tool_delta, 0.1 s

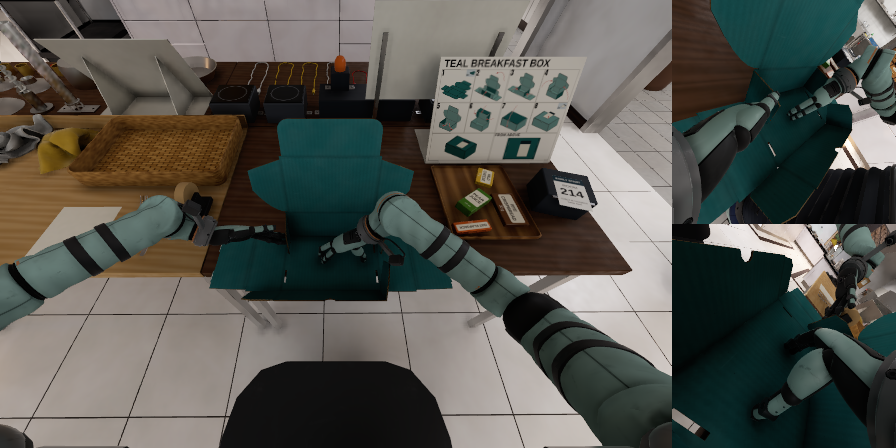R 19 558 281, -3 100 1, -100 -3 -1, 81, tips 13 -11 102, 18 89 104, 3 90 105. L -153 473 245, 72 25 -64, -45 -53 -72, 23, tips 46 -87 63, 22 -120 82, 4 -125 90. Base. Head 0 47. Camera 1350, 0 82 57, 100 0 0

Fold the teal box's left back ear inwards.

R500499506499501500492t502505501i500500500m500496501 L508478513497504511501i501499497m500496495 B500500500
